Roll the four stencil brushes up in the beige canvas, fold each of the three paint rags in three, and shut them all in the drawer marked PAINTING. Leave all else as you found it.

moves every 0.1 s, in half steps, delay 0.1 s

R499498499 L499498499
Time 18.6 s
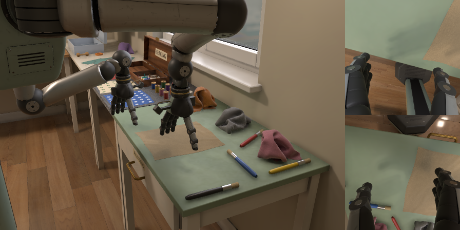C523 R503619482500600499440501580126t500425645i523574647m500574647r477574647e523515421 L448627549500600500560500420126t500576645i523426647m500426647r477426647e371596512

B504503496
B513510487
B525519476
B536526466
L501504508 B544531459
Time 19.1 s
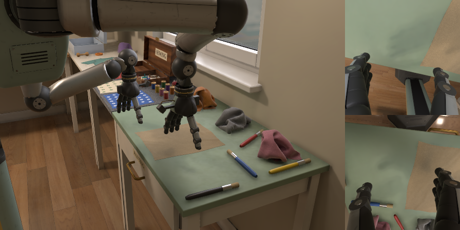C523 R507619484500600499444500583126t500425645i523574647m500574647r477574647e524515422 L456626554500600500555500417126t500576645i523426647m500426647r477426647e375596519

B546533456
B543531459
B536526465
B526519475
B513510486
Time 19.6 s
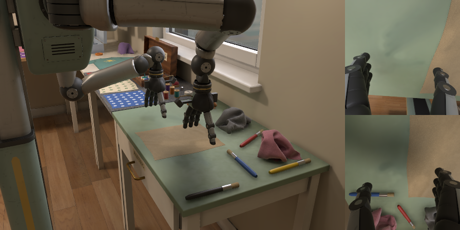C523 R522619494499600499457501590126t500425645i523574647m500574647r477574647e529515429 L481627570500600500543500410126t500576645i523426647m500426647r477426647e396596546

hold
hold
R498498496
hold
hold
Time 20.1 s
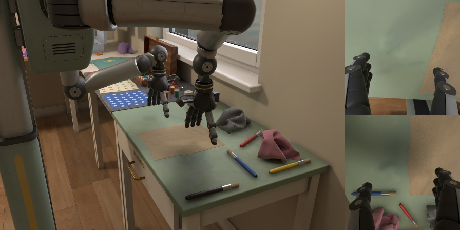C523 R522619493500600499458501591126t500425645i523574647m500574647r477574647e530515429 L483626570500600500541500409126t500576645i523426647m500426647r477426647e399596550

hold
hold
hold
hold
hold
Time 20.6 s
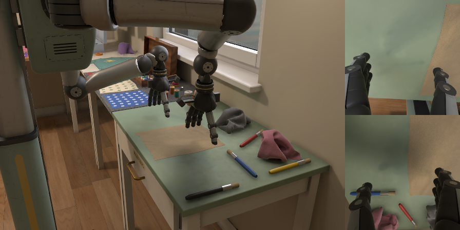C523 R522619494500600499458501591126t500425645i523574647m500574647r477574647e530515429 L483627571500600500541500409126t500576645i523426647m500426647r477426647e400596550

R504500498500494500500t500503500i500496500m500496500r500496500
R507500495500486500500t500507500i500493500m500493500r500493500
R512502491500480500500t500510500i500490500m500490500r500490500
R516502488500474500500t500511500i500490500m500490500r500490500
R517504487500472500500t500509500i500490500m500490500r500490500
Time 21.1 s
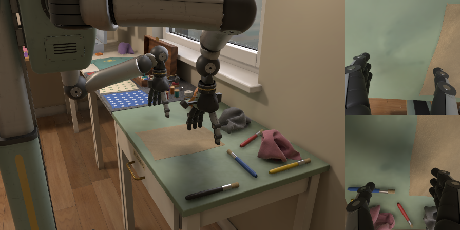C523 R525620492499600499448501585115t500433646i523565647m500565647r477565647e530514428 L483627571500600500541500409126t500576645i523426647m500426647r477426647e400596550

R520504486501472498500t500507499i500489499m500489499r500489499
R520502486501472498500t500506499i500489499m500489499r500489499
R519502488500470500500t500506500i500489500m500489500r500489500
R519502488500470500500t500507500i500490500m500490500r500490500
R519502488500472500500t500508499i500489500m500489500r500489500
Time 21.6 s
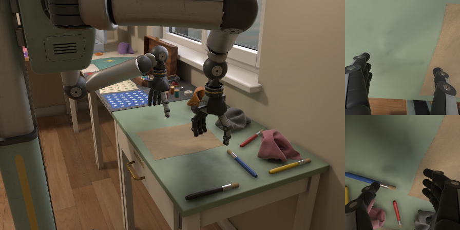C523 R530621489499600499426500568089t500442645i523549646m500549646r477549646e530513425 L483627571500600500541500409126t500576645i523426647m500426647r477426647e400596550

R517502487500472500500t500509500i500488500m500488500r500488500
R517504487501472498500t500510500i500488500m500488500r500488500
R519504488501472498500t500510500i500488500m500488500r500488500e502490501
R519502488500472500500t500510500i500495500m500495500r500495500e500490500
R519500488500472500500t500510500i500495500m500495500r500495500e501494498
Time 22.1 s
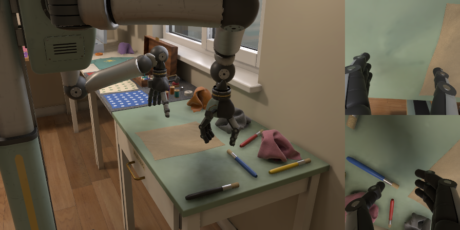C523 R536622485500600499411500546061t500454645i523533647m500533647r477533647e529512423 L483627571500600500541500409126t500576645i523426647m500426647r477426647e400596550

R517504487500472500500t500510500i500496500m500496500r500496500
R519504488501472498500t500511500
R519502488501472498500t500503500i500498500m500498500r500498500
R519502488500470500500t500510498i500494499m500494499r500494499
R517502487498472499500t500502500i500499500m500499500r500499500
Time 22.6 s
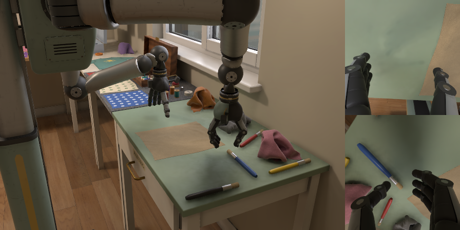C523 R541623482500600500402500520045t500466645i523528647m500528647r477528647e529510422 L483627571500600500541500409126t500576645i523426647m500426647r477426647e400597550

R517502487498472499500t500502500
R519502488501470498500t500501500
R519502488501472498500i500502500m500502500r500502500
R517504487500472500500t500502500
R516504488500472500500r500501500
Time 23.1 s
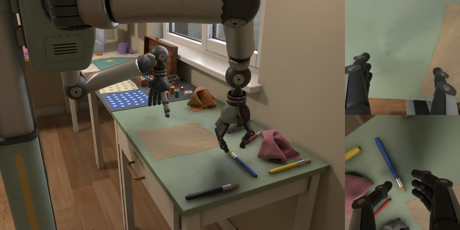C523 R547624478500600500400500493041t500469645i523527646m500527646r477527646e529509421 L483627571500600500541500409126t500576645i523426647m500426647r477426647e400597550

R519502488500472500500
R519502488500472500500
R518502489500472500500
R515500490501476498500e499504497
R508500493501484498500e498510495
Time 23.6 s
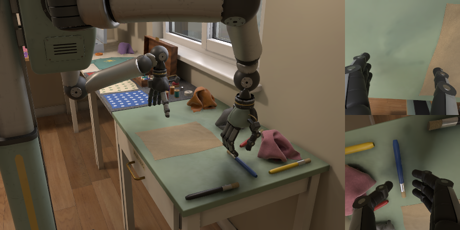C523 R552626475499600500406499467040t500470645i523528646m500528646r477528646e529509421 L483627571500600500541500409126t500576645i523426647m500426647r477426647e400597550

R503500495e501508498
Re501502503
hold
hold
hold
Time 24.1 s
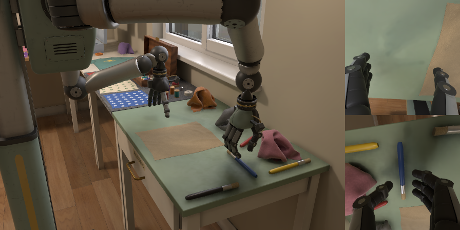C523 R553626474500600500407500463040t500471645i523528646m500528646r477528646e529510419 L483627571500600500541500409126t500576645i523426647m500426647r477426647e400596550

hold
R496498500
hold
hold
R497496501
hold
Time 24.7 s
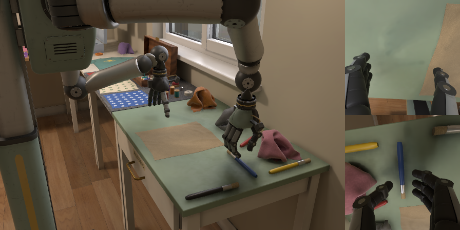C523 R553626474500600500407500463040t500471645i523528646m500528646r477528646e529509419 L483627571500600500541500409126t500576645i523426647m500426647r477426647e400596550

hold
R498506499t500501500
R500514500t500505499i500498500m500498500r500498500
R499522502t500502500
R501528503t500504499
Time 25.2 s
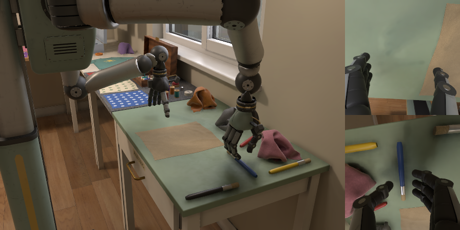C523 R553628474500600500407500463038t500472644i523528646m500528646r477527646e529510420 L483627571500600500541500409126t500576645i523426647m500426647r477426647e400596550

R501530503t500500501
R499530502
R499524502t500504500i500498500m500498500r500498500
R497516501t500501500i500499500m500499500r500499500
R500506500t500502499
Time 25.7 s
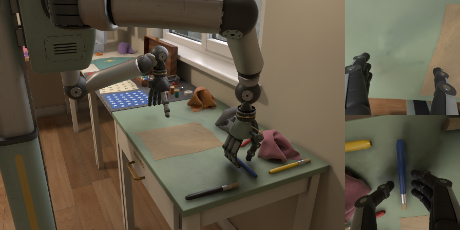C523 R553636475500600500407500463034t500474645i523526646m500526646r477525646e529516423 L483627571500600500541500409126t500576645i523426647m500426647r477426647e400596550

Rt500499500i500499500m500499500r500499500
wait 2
R497498501t500503500i500498500m500498500r500498500
Rt500504500i500496500m500496500r500496500
Rt500504500
Rt500504500i500496500m500496500r500496500
Rt500504500i500496500m500496500r500496500
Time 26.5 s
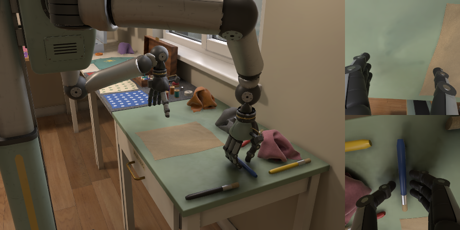C523 R554637475500600500407500463027t500477645i523522646m500522646r477522646e529516423 L483627571500600500541500409126t500576645i523426647m500426647r477426647e400596550

Rt500504500i500496500m500496500r500496500
Rt500504500i500496500m500496500r500496500
Rt500504500i500496500m500496500r500496500
Rt500504500i500496500m500496500r500496500
Rt500504500i500496500m500496500r500496500
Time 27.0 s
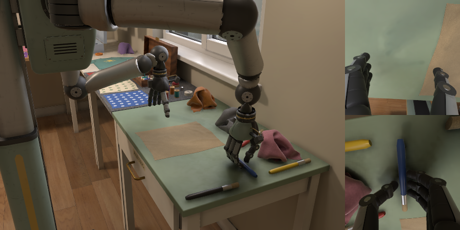C523 R553637475500600500407500463016t500483645i523517646m500517646r477516646e529516423 L483627571500600500541500409126t500576645i523426647m500426647r477426647e400596550

Rt500504500i500496500m500496500r500496500
Rt500499500i500496500m500496500r500496500
Rt500502499i500499500m500499500r500499500
Rt500507497i500498499m500498499r500498499
Rt500512495i500497498m500497498r500497498
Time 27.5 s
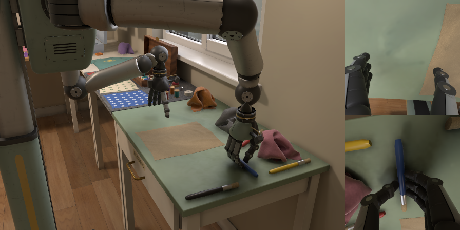C523 R553636475500600500407500463012t500484645i523513647m500513647r477513647e529516423 L483627571500600500541500409126t500576645i523426647m500426647r477426647e400596550

Rt500509496
Rt500504499i500498499m500498499r500498499
Rt500501500
Ri500498500
hold
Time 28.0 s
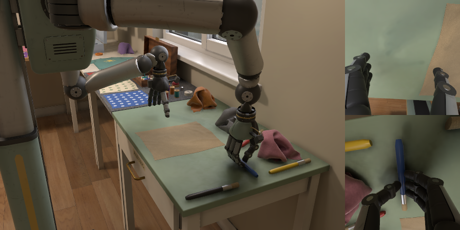C523 R554636475500600500407500463007t500488643i523513646m500512646r477512646e529516423 L483627571500600500541500409126t500576645i523426647m500426647r477426647e400596550

hold
Rt500501500i500499500m500499500r500499500
Rt500501500i500500499m500500501r500500501
Rt500499500i500501500m500501500r500501500
hold
Rt500498500i500502500m500502499r500502499
Rt500498500i500502500m500502500r500502500
Rt500493500i500506500m500506500r500506500
Rt500490501i500506500m500506501r500507501
Rt500489502
Rt500494501m500503501
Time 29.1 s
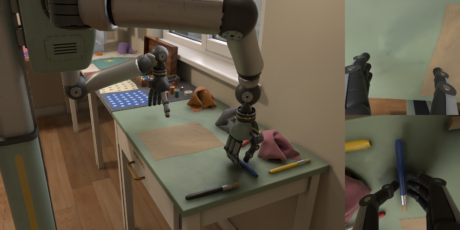C523 R554637475500600500407500463018t500482644i523518646m500517646r477517646e529516423 L483627571500600500541500409126t500576645i523426647m500426647r477426647e400596550

Rt500498500
hold
Rt500501500i500501501m500501500
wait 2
R498500499
R498502499
R497504501
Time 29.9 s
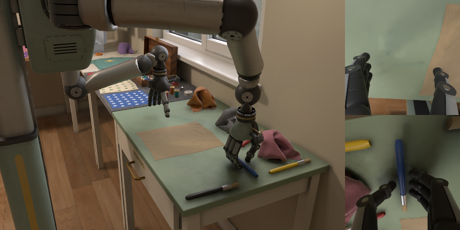C523 R554637475500600500407500463026t500477645i523521647m500521647r477520646e529516423 L483627571500600500541500409126t500576645i523426647m500426647r477426647e400596550

R497504501
hold
hold
Rt500503500i500496500m500496500r500497500
Rt500504500i500495500m500495500r500496500
Rt500504500i500495500m500495500r500495500
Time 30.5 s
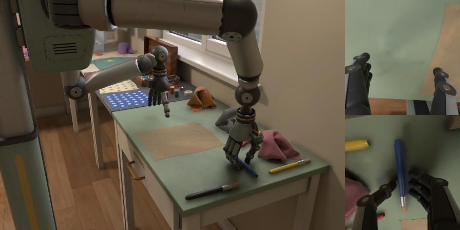C523 R553637475500600500407500463023t500479645i523520647m500519647r477519646e529517423 L483627571500600500541500409126t500576645i523426647m500426647r477426647e400596550

Rt500504500i500494500m500495500r500495500
Rt500504500i500495500m500495500r500495500
Rt500504500i500495500m500495500r500495500
Rt500502500i500495500m500495500r500495500
Rt500499500i500495500m500500499r500501500
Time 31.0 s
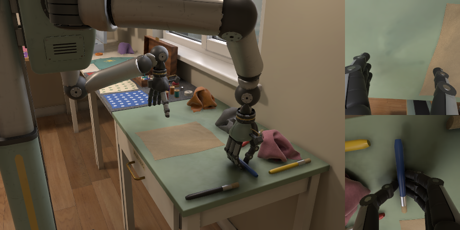C523 R553637475500600500407500463013t500483645i523514647m500513647r477513647e529517424 L483627571500600500541500409126t500576645i523426647m500426647r477426647e400596550

Rt500502499i500499499m500498499r500499499
Rt500506498i500498499m500497499r500498499
Rt500510497i500498499m500496499r500495499
Rt500510497i500497499m500496499r500495499
Ri500496499
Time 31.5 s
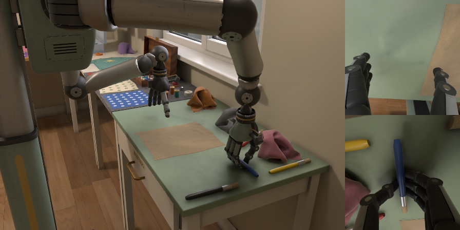C523 R553638475500600500407500463012t500483645i523513647m500513647r477513647e529517423 L483627571500600500541500409126t500576645i523426647m500426647r477426647e400596550

Rm500495499r500495498
Rm500495498
hold
hold
R498488499
R497474501
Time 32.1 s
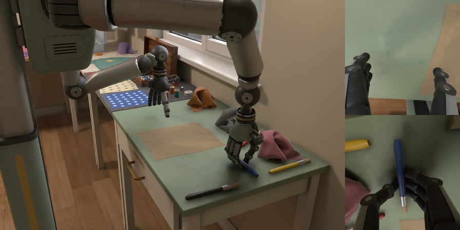C523 R553637475500600500407500463011t500484645i523513647m500512647r477513647e529517423 L483627571500600500541500409126t500576645i523426647m500426647r477426647e400596550

R496460502
R490454506
R469462519
R447476532
R429488545
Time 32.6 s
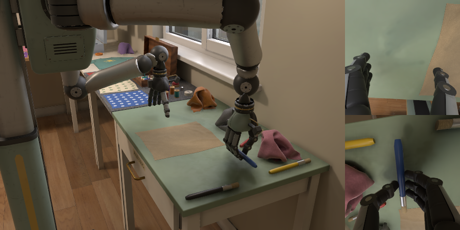C523 R551629477500600500407500463011t500484645i523513647m500512647r477512647e529512421 L483627570500600500541500409126t500576645i523426647m500426647r477426647e400596550

R418496552
R414500555497498501500e504506546
R414498555e503504555 Le504500500
R414498555e502506554
R414498555502500501500
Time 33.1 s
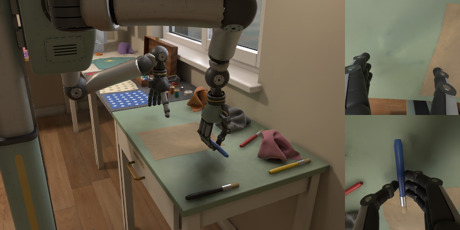C523 R530627490500600499408500462011t500484645i523513647m500512647r477512647e530513430 L483627571500600500541500409126t500576645i523426647m500426647r477426647e400597550

R413500552
R412498554500498500500
R415500553500498500500
R414500555
R415500553
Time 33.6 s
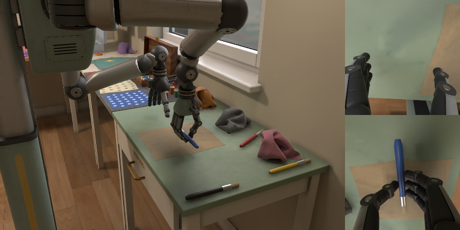C523 R507627505500600500408500461011t500484645i523513647m500512647r477512647e529517447 L483627571500600500541500409126t500576645i523426647m500426647r477426647e400597550

R417500549e478510579
R433508540500498500500e478516563
R454518529e482522545
R477532512
R492538502
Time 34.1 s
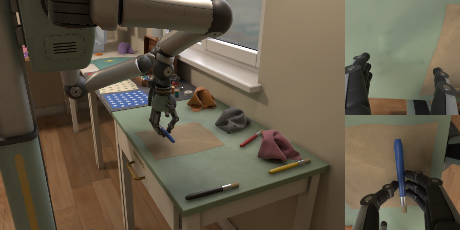C523 R488630517500600499408500460011t500484645i523513647m500512647r477512647e523522465 L483627571500600500541500409126t500576645i523426647m500426647r477426647e400596550

R498532499
R499524497
R499512497
hold
hold
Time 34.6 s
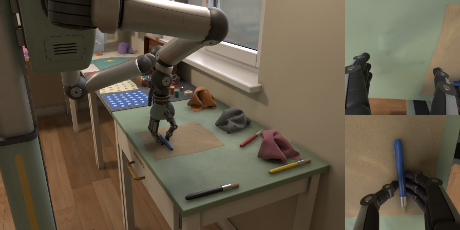C523 R487637517500600499408500460011t500484645i523513647m500512647r477512647e522527466 L483627571500600500541500409126t500576645i523426647m500426647r477426647e400597550

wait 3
Rt500507497r500496498
Rt500502498i500501499m500501499r500501499
Rt500497500i500506500m500506500r500506500
Rt500495500i500507500m500507500r500507500
Ri500507500m500507500r500507500
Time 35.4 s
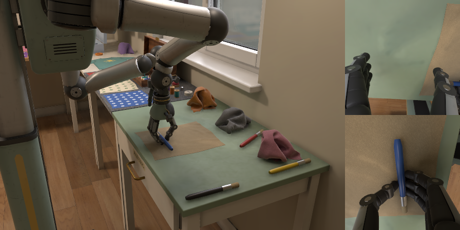C523 R487637517500600499408500460014t500483644i523514646m500514646r477514646e522527466 L483627571500600500541500409126t500576645i523426647m500426647r477426647e400597550

Rm500504500r500504500
Ri500502500r500501500
hold
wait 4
R501498498
hold
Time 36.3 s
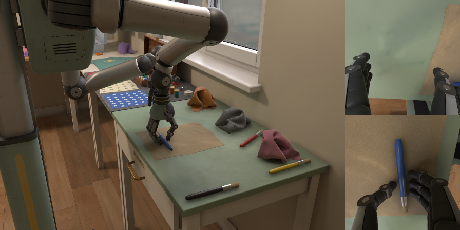C523 R487637517500600500408500460024t500478645i523520646m500520646r477520646e522527466 L483627571500600500541500409126t500576645i523426647m500426647r477426647e400597550

hold
hold
R499488497t500499500i500501500r500501500
R499474497t500498500i500502500m500502500r500502500
R499462493t500497500i500503500r500503500
R503458486500504500500i500502500m500502500
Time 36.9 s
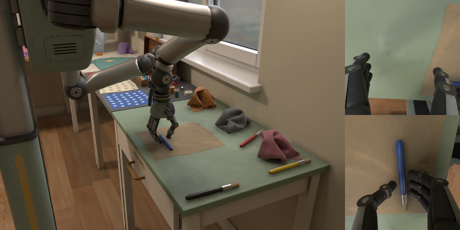C523 R487635517500600500408500460025t500478645i523521646m500521646r477520646e523526465 L483627571500600500541500409126t500576645i523426647m500426647r477426647e400597550

R511466472500516500500
R519482454500528500500
R526492441500534500500
R529496436500536500500m500501500e517492434
R528500435500536500500
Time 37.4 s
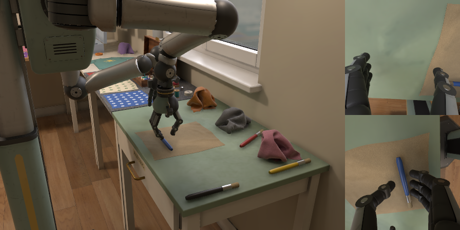C523 R491628508500600500403500477029t500476645i523523646m500523646r477523646e527522455 L483627571500600500541500409126t500576645i523426647m500426647r477426647e400597550

R528500435500536500500
R529500433500536500500
R530498434500536500500
R529500433500538500500
R528500435500536500500
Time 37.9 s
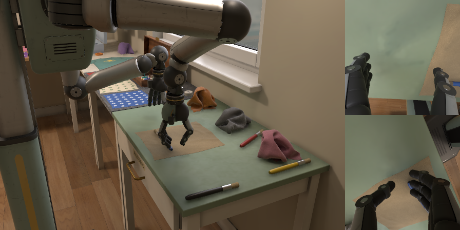C523 R500628491500600500401500511030t500475645i523523646m500523647r477523646e529521434 L483627571500600500541500409126t500576645i523426647m500426647r477426647e400596550

R528498435500536500500e493490427
R530498434500536500500
R529500436500536500500
R530500434500538500500t500499500i500501500r500501500
R529498436500536500500
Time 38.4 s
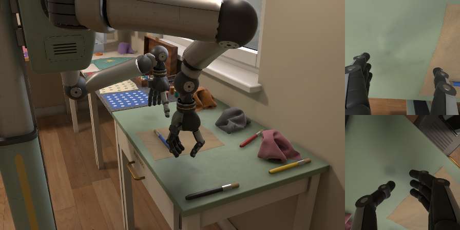C523 R508628473500600500411500545030t500475645i523523646m500523647r477523646e527519412 L483627571500600500541500409126t500576645i523426647m500426647r477426647e400596550

R527498437500536500500
R528498438500536500500
R529498436498536499500e474488441
R529498436498536499500e472488445
R528498435500536500500e465494444
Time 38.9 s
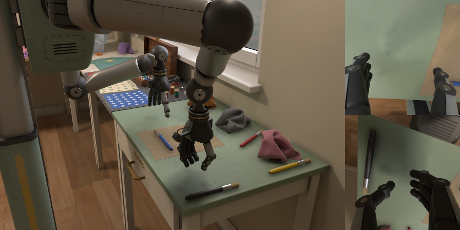C523 R516628456500600500431500572031t500475645i523524647m500523647r477524646e520517393 L483627570500600500541500409126t500576645i523426647m500426647r477426647e400596550

R527500437500536500500e466494446
R526502439500536500500
R521508450500530500500
R515518462500522500500
R509528480
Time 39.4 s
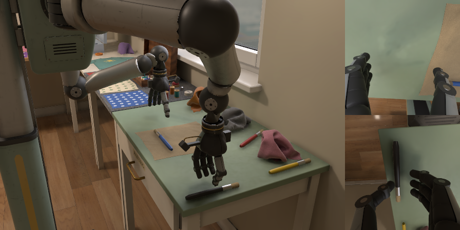C523 R523629439500600500458499591031t500475645i523524647m500523647r477524646e511516379 L483627570500600500541500409126t500576645i523426647m500426647r477426647e400596550

R504534493498504499500
R498530499
R497522501
R497512501
hold
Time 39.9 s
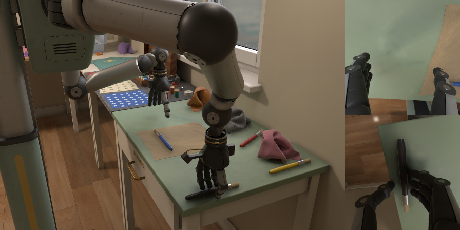C523 R525637436500600500463500593031t500475645i523524647m500523647r477524646e511519380 L484627571500600500541500409126t500576645i523426647m500426647r477426647e400596550

R497500501
hold
Rt500502500i500499500m500499500r500499500
Rt500505500i500496500m500495500r500496500
hold
Rt500505500i500496500r500496500
Rt500505500i500496500m500495500r500496500
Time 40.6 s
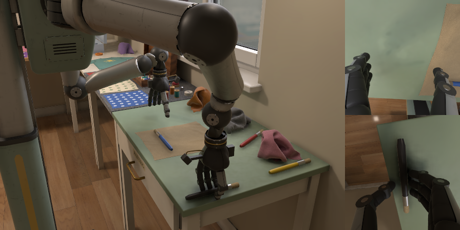C523 R525637436500600500463500593026t500477645i523521646m500520646r477521646e511520380 L483627570500600500541500409126t500576645i523426647m500426647r477426647e400596550

Rt500505500i500496500m500495500r500496500
Rt500505500i500496500r500496500
Rt500505500i500496500m500495500r500496500
Rt500505500i500496500m500495500r500496500
Rt500505500i500496500m500495500r500496500
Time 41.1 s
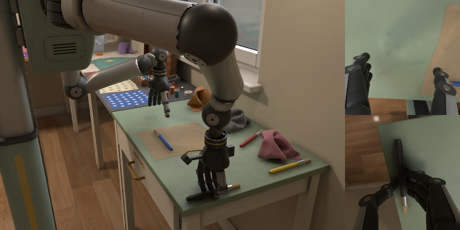C523 R525637436500600499463501593016t500481645i523516646m500514647r477516646e511519380 L483627570500600500541500409126t500576645i523426647m500426647r477426647e400596550

Rt500501500i500496500m500499500r500496500
Ri500495500m500500499r500495500
Rt500502499i500501500m500498499r500499500
Rt500506498i500499499m500496499r500499499
Rt500510497i500498499m500495499r500498499
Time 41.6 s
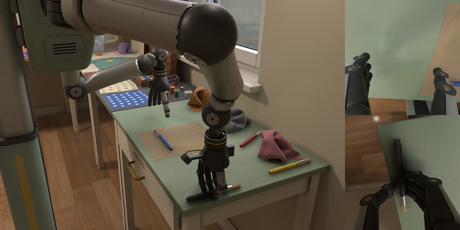C523 R525637436500600499463501593014t500481646i523512647m500513647r477512647e511519380 L483627570500600500541500409126t500576645i523426647m500426647r477426647e400596550

Rt500511496i500496498r500497498
Rm500495498r500496498
hold
hold
R497488501m500494498
